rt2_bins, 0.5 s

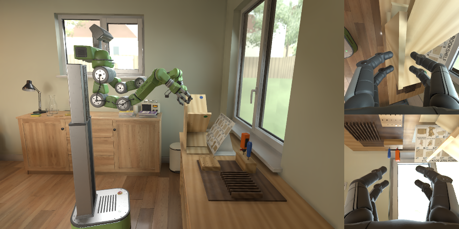R 627 -347 1192, 75 -15 -64, 20 98 0, 62, tips 19 -39 146, 18 39 147, -18 39 147, -18 -39 147. L 710 -34 1121, 30 -7 -95, 92 -22 31, 37, tips 18 26 147, 18 -26 146, -18 -26 146, -18 27 147. Base. Camera 198 -1609 1362, 24 95 -20, 97 -24 1

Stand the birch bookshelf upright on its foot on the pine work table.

0 128 128 128 128 128 128 129 128 128 128 128 128 128 128 128 128 128 128 128 128 128 167 128 128 128 181 128 128 128 128 128 128 128 128 128 128 128 128 128 128 128
